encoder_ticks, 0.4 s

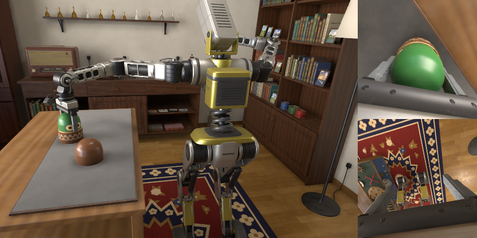R joints 114 38 -91 108 -67 97 -109, 383 -127 252, 0 0 -100, 0 -100 0, 110. L joints 89 55 95 79 -90 -85 -6, 22 700 82, 0 0 -100, 79 61 0, 93. Torso joints 363. Camera -1054 415 519, 91 -19 -36, -19 -98 3
3348,2485,1013,3282,1281,3154,812,110,3064,2671,3129,2943,1020,1076,1981,93,363

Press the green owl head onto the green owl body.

3348,2484,1013,3282,1281,3154,812,110,3063,2671,3131,2943,1020,1079,1981,104,363
